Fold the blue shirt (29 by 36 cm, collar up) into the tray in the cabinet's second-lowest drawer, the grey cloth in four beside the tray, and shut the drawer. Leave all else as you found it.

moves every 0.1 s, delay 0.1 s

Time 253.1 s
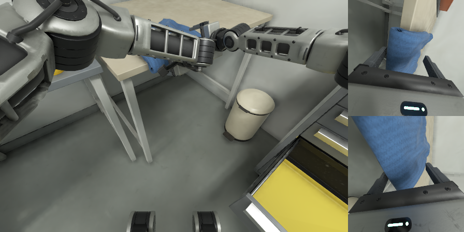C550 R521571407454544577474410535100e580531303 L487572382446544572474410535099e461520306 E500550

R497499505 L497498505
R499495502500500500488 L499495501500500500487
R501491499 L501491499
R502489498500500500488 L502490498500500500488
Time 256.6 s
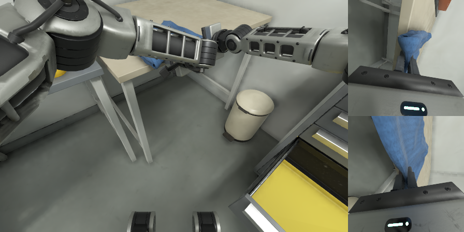C550 R522572406454543578474410535009e581530302 L489572381446544572474410535010e462520306 E500550

R500477500e500477500 L500477500e500477500
R500474500e500475500 L500474500e499475500
R500471500e501474500 L500471500e499472500
R500471500e501474500 L500471500e499473500
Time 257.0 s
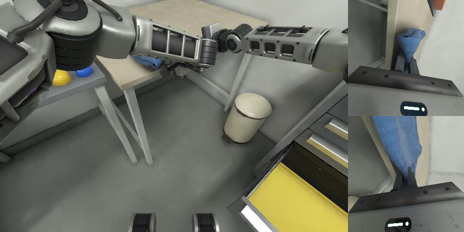C550 R522571406454543578474410535009e581529302 L489571381446544572474410535010e462520305 E500550

R500475500e500476500 L500475500e499476500
R500477500e500477500 L500477500e499477500
R500477500e500478500 L500478500e500477500
R501477500e500478500 L500478499e500477500
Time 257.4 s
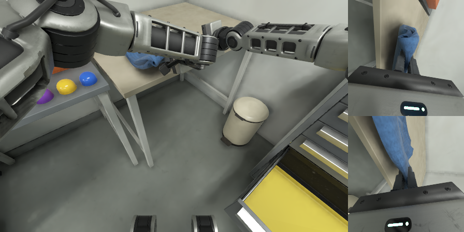C550 R522570406454543578474410535009e582529302 L488569381446544572474410535010e462519305 E500550

R501478500e500478500 L500478499e500477500
R500478501e499477500 L500478500e500477500
R500477501e499477500 L500477500e500477500
R500477500e500477500 L500478500e500478500
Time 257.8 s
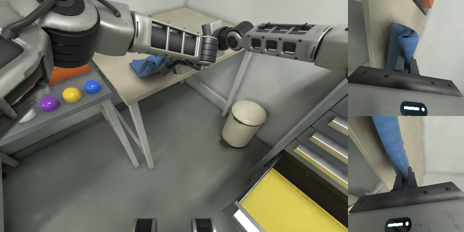C550 R522570406454543578474410535009e582529302 L488570381446544572474410535010e462519305 E500550

R500478500e500478500 L500478500e499478500
R500478500e500478500 L500479500e500478500
R500477500e500478500 L500477500e500477500
R500477500e500477500 L500477500e500477500
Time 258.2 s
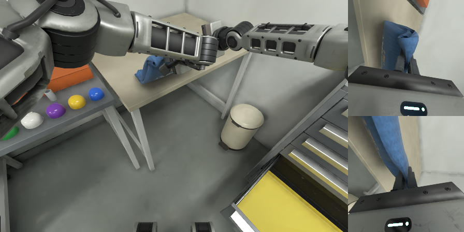C550 R522570406454543578474410535009e582529302 L488570381446544572474410535010e462519305 E500550

R501477500e500477500 L500477500e499477500
R500477500e500477500 L500477500e499477500
R500478500e500478500 L500478499e500477500
R500478500e500478500 L500478499e500477500
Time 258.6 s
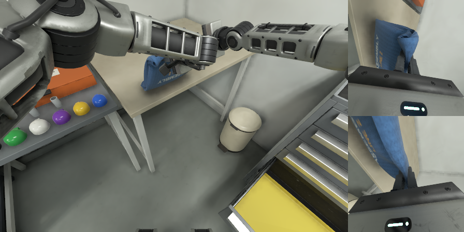C550 R522570406454543578474410535009e582529302 L488570381446544572474410535010e462519305 E500550

R500479500e500478500 L500479500e500478500
R500482500e499479500 L500482500e500480500
R500487500e499484500 L500487500e501485500
R500492500 L500492500
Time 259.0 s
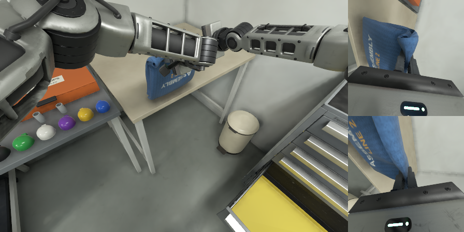C550 R522570406454543578474410535009e582528302 L488570381446544572474410535010e462518306 E500550

R500496500 L500496500
hold
hold
hold
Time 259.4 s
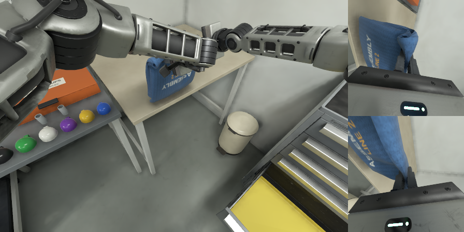C550 R522571406454543578474410535009e581529302 L488571381446544572474410535010e462520305 E500550

hold
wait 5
R501496500500501499500 L500496499500501499500
R501492499499501499500 L501492499499501499500
R501489498498501499500 L501489498498500499500
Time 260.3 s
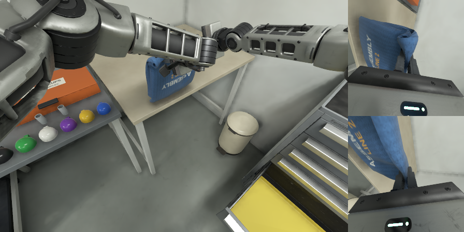C550 R522571406454544578474410535009e582529302 L488571380446544572474410535010e461519306 E500550

R501488497498501498500 L501488497498500499500
R501486497498500498500 L500486497498501498500
R501484497498500498500 L500484497497501498500
R501483495497501498500 L500482496497501498500
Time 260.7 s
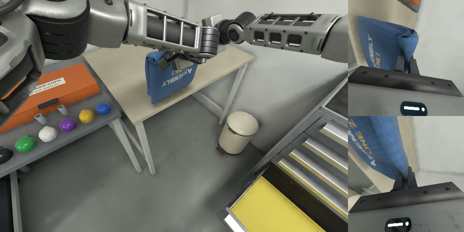C550 R522565405457547577472412538009e582525302 L489565379448547571472412538010e459515305 E500550

R501482493497502498500 L500483495497501498500
R501484490496502497500 L499484493496502497500
R501487487495503496500 L498487491495503497500
R501491484494504496500 L497491489495504497500
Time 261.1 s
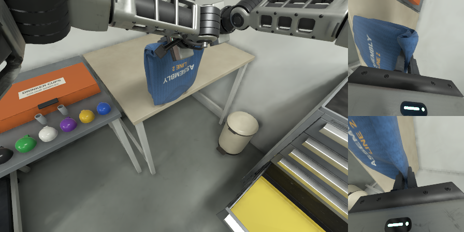C550 R523559402459551576470414542009e584519300 L489559378450552570470414542010e455509305 E500550

R500495481494505496500e503480495 L496495487495505497500
R500498479494506496500 L496498486495506497500
R501500478494507496500 L496500486495506497500
R501501477494507496500 L496501485494506497500
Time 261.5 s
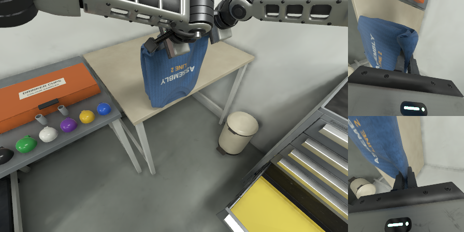C550 R523556394469561573468421552009e585512298 L487556372459559569470420551009e447504304 E500550

R501501477493507497500 L495500485494507497500
R500500477493507497500 L495500485494507497500
R499500476493507496500 L496501486494507497500
R499501476493507497500e496487497 L496501486494506498500
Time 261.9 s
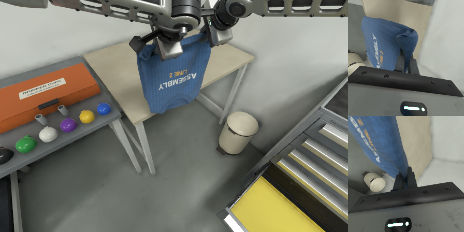C550 R523557385478568570471427562009e586507297 L485556366468566568472425559009e437502303 E500550

R499501477493506497500 L496500485495506498500
R499501477493506497500 L496500485495507498500
R499500477493507498500 L496501486494507498500
R499500476493507498500 L496501486493507498500
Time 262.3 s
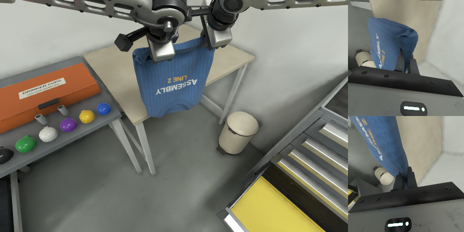C550 R523556375488575565474435571009e585502295 L484556360477572565475431568009e429500302 E500550

R499501476492506498500 L497500486494507498500
R499502477492507498500 L497501486494507499500
R499502478493507498500e493491499 L497502487494507499500
R499503478493507498500e493491499 L497504489494507499500
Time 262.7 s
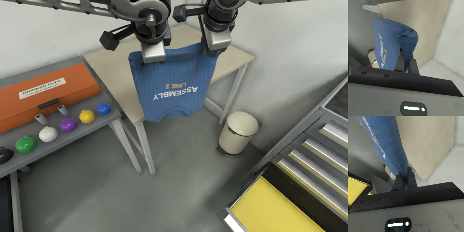C550 R522557363498583556481445581009e584499295 L482557353486579560482439577009e422500300 E500550

R500504479492508499500e493494500 L497505491494508499500
R500506480492509499500 L497507492494508499500
R499508482492509499500 L498508494495509499500
R499509482492509499500 L498508495495509500500
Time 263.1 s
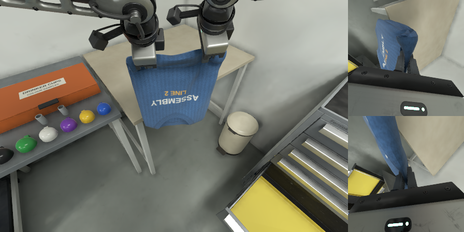C550 R522559354505589546490455589009e581496294 L481559349494584554490446583009e416501298 E500550

R499509482492509500500 L498508495494509500500
R499509482492509500500 L499509495494510500500
R499509482492510500500 L499509495495510500500
R498509482492510500500 L499509495495509501500
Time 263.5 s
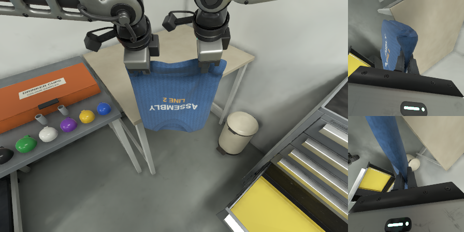C550 R521563346511593534502465594009e578496296 L480563347501588547502453588009e412504297 E500550

R498508482492509501500 L499508495495509501500
R498508482492509501500 L499508495495509501500
R498509481492510501500e496501502 L500509495495510501500
R497509482492510502500e497501502 L500509495495510501500
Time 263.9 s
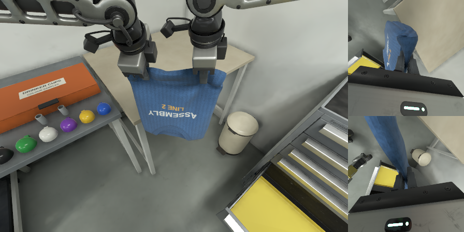C550 R520566338514597521516476596009e576498297 L479566345506591540515459590009e409507297 E500550

R497509483492509502500 L500509495495509501500
R497509483493508502500 L500508495495508501500
R498507485494508502500 L500507495495508501500
R498506486494507502500 L501506496496507501500
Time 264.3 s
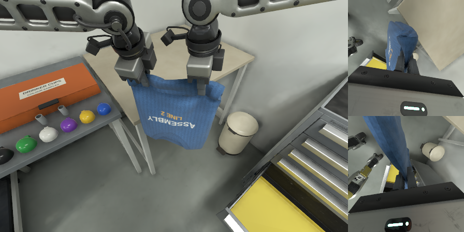C550 R519571330514599509529488595009e576499298 L480571342510594532528466590009e408509297 E500550

R498506487495506502500 L501506496497507502500
R498505489495506502500 L501506496497506502500
R498504491496505502500 L500505497497505501500
R498504493497504501500 L500503498498504501500
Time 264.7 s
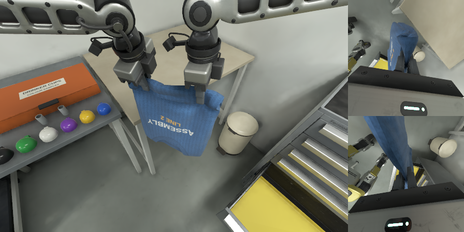C550 R518573325511599500539496592009e577501299 L480573341511596526537472588009e408511298 E500550

R499503494497503501500 L500502499499503501500
L501501499499502501500
R500500499
L500500500
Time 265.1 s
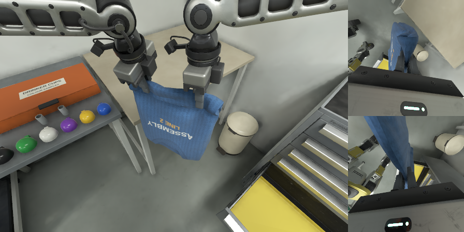C550 R518575322510599495543500590009e577502299 L480575340511597523542474587009e409512298 E500550

hold
hold
hold
hold
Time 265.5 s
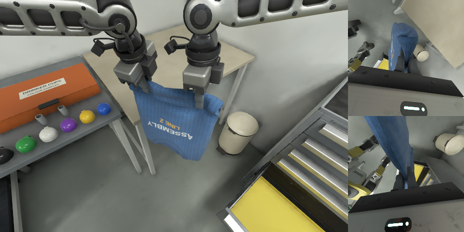C550 R517575322510599495543500590009e577502299 L480575340511597523542474587009e409512298 E500550

hold
hold
hold
hold
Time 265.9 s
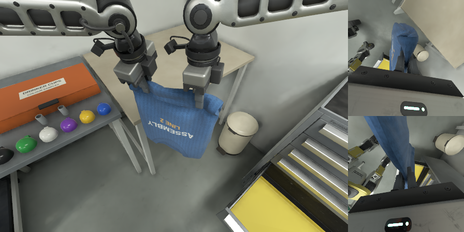C550 R517575322510599495543500590009e577502299 L480575340511597523542474587009e409512298 E500550

hold
hold
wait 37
B500500502
B499500510
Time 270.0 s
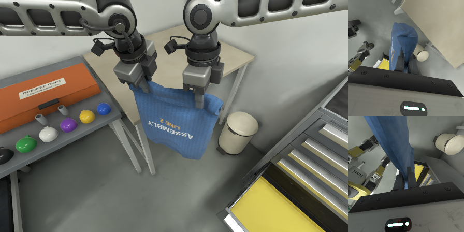C550 R517575322510599495543500590009e577502299 L480575340511597523542474587009e409512298 E500550

B497500523
R499500500 B495500536
L498499499 B494500547
B493500556
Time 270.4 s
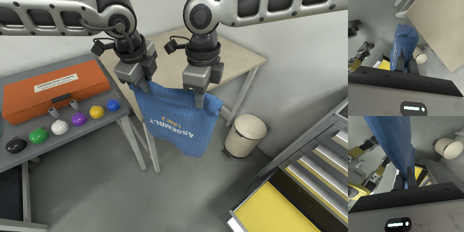C550 R517575323510599495543500590009e578502298 L480575340511597523542474587009e410512300 E500550

R499500500 B492499564
B491499570
B490499574
L499500499 B490500576
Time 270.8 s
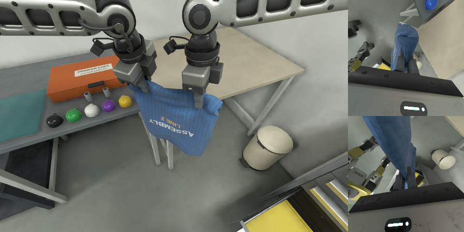C550 R517575323510599495543500590009e579502297 L480575340511597523542474587009e411512301 E500550

L499500500500499500500 B490500576
B491499574
B491499569
B492499562
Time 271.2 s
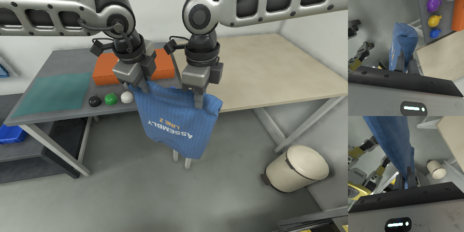C550 R517575323510599495543500590009e579503297 L480575340511597524542474587009e410512301 E500550

B493500554
L501500500 B495500544
B496500532
R501500500 B497500520
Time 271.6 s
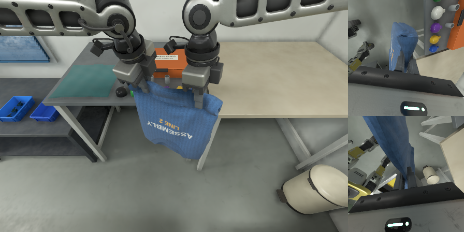C550 R517575323510599495543500590009e578503298 L480575340511597524542474587009e410512299 E500550

B498500509
R501499499 L501500500 B493500501
B482500499
B468500500
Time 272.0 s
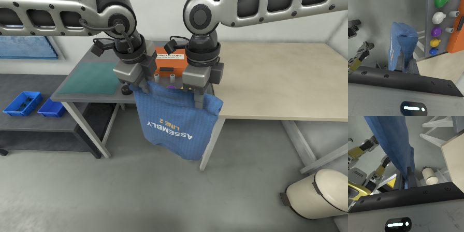C550 R517575322510599495543500590009e577502298 L480575340511597523542474587009e409512298 E500550

B456500501
R500499498 B447500501
L500499499 B440500501
B437500500
